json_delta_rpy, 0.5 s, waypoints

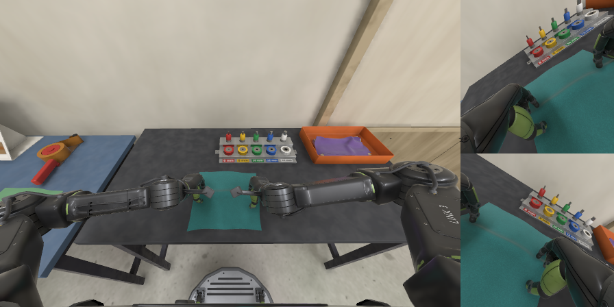R 386 -78 865, 0 15 -99, 100 -4 -1, 33, tips 15 14 124, 15 80 125, 6 43 74, -10 40 66, -21 39 59. L 396 109 865, 0 -15 -99, -100 7 -1, 18, tips 16 -25 124, 15 -73 125, 6 -43 72, -10 -41 64, -21 -40 58. Base. Head 0 46. Camera 101 0 1396, 70 0 -72, 0 -100 0

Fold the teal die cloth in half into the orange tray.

{"right": {"position": {"x": 1.9, "y": -0.5, "z": -1.9}, "rotation": {"roll": -0.1, "pitch": 0.1, "yaw": -0.1}, "grip": 0.25, "thumb": {"thumb_x": 0.6, "thumb_y": 7.2, "thumb_z": 0.1}, "index": {"index_x": -0.6, "index_y": -2.7, "index_z": 0.3}, "middle": {"middle_x": -0.8, "middle_y": 0.2, "middle_z": -0.3}, "little": {"little_x": 0.2, "little_y": 0.0, "little_z": 0.1}}, "left": {"position": {"x": 0.6, "y": 0.2, "z": -1.5}, "rotation": {"roll": 0.0, "pitch": -0.1, "yaw": 0.0}, "grip": 0.04, "thumb": {"thumb_x": 0.0, "thumb_y": -9.1, "thumb_z": -2.1}, "index": {"index_x": 1.0, "index_y": 9.8, "index_z": -1.6}, "middle": {"middle_x": 0.0, "middle_y": 0.0, "middle_z": -4.0}, "ring": {"ring_x": -0.2, "ring_y": 0.0, "ring_z": -3.7}, "little": {"little_x": 0.2, "little_y": 0.1, "little_z": -1.8}}, "base": {"forward": 0.0, "left": -0.1, "turn_left": 0.0}}
